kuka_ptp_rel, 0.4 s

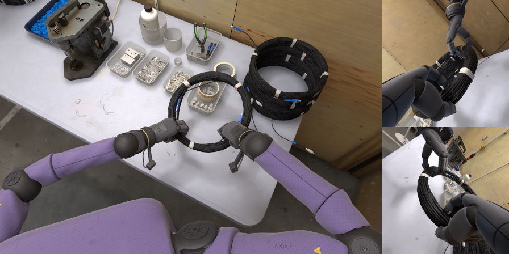R joints 53 126 -48 136 88 -31 8, 398 -456 154, 7 -21 -98, 95 32 0, 20, tips 17 22 105, 26 58 106, 7 58 106. L joints 93 -14 -88 75 45 -29 35, 481 -307 126, 16 -48 -86, -26 83 -50, 19, tips 15 -17 106, 26 -51 106, 7 -51 106. Torso joints 181. Camera 120 -230 940, 41 -13 -90, -29 -96 1

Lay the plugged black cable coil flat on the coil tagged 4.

R: PTP_REL {A1 1.56, A2 0.90, A3 -3.02, A4 -4.24, A5 5.06, A6 1.03, A7 -7.75}
R: GRIP(5.3)
L: PTP_REL {A1 1.98, A2 -6.91, A3 -2.47, A4 -11.95, A5 9.39, A6 6.78, A7 -7.72}
L: GRIP(4.8)
